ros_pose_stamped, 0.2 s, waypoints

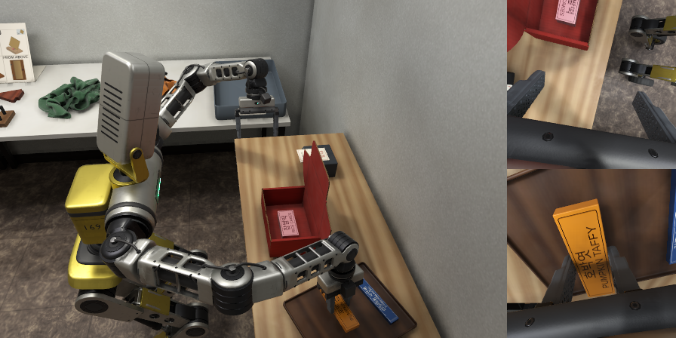R 586 -310 63, 7 -20 -98, 95 30 0, 39. L 420 205 267, 0 -34 -94, -100 -1 0, 110. Base. Camera 297 -763 993, 8 74 -67, 99 -11 1
right_pose: {position: {x: 0.5865, y: -0.3097, z: 0.0633}, orientation: {x: 0.587, y: 0.803, z: -0.063, w: 0.088}}
right_gripper: {position: 0.0393}
left_pose: {position: {x: 0.4202, y: 0.2048, z: 0.2670}, orientation: {x: 0.699, y: -0.694, z: 0.121, w: 0.123}}
left_gripper: {position: 0.1100}
base: {forward: 0.0000, left: 0.0000, turn_left: 0.000}

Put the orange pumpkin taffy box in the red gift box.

right_pose: {position: {x: 0.5483, y: -0.2825, z: 0.0874}, orientation: {x: 0.604, y: 0.790, z: -0.063, w: 0.081}}
right_gripper: {position: 0.0294}
left_pose: {position: {x: 0.4202, y: 0.2048, z: 0.2672}, orientation: {x: 0.699, y: -0.694, z: 0.121, w: 0.122}}
